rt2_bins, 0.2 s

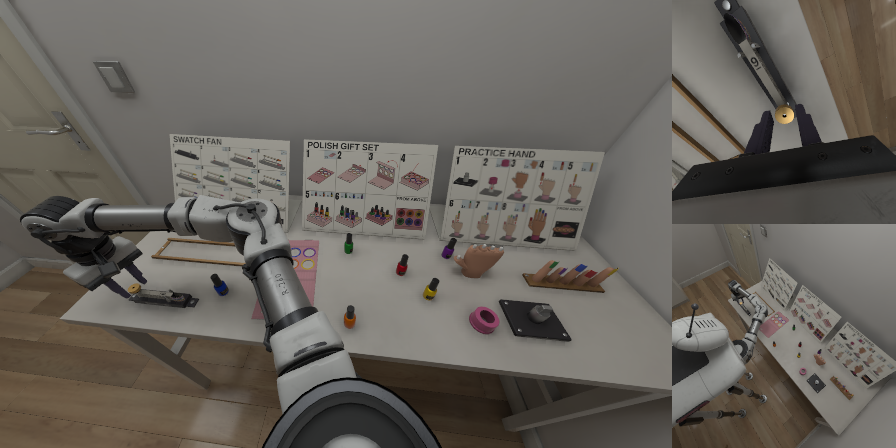R 483 564 54, 0 0 -100, -97 22 0, 32. Base. Camera 253 13 545, 73 11 -67, 15 -99 0

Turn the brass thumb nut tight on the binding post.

0 128 128 128 128 128 154 255 128 128 128
